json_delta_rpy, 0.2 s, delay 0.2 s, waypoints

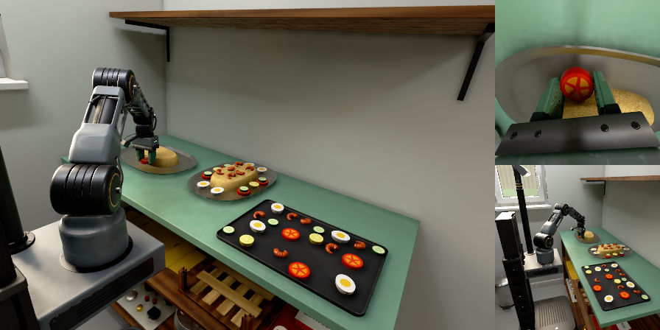R 469 368 46, 0 -1 -100, -31 95 -1, 43. Base. Camera -196 -584 495, 78 51 -38, 57 -82 8

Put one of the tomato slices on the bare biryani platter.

{"arm": {"position": {"x": 0.0, "y": 0.0, "z": -26.0}, "rotation": {"roll": 0.1, "pitch": -0.1, "yaw": 0.0}, "grip": 0.44}}
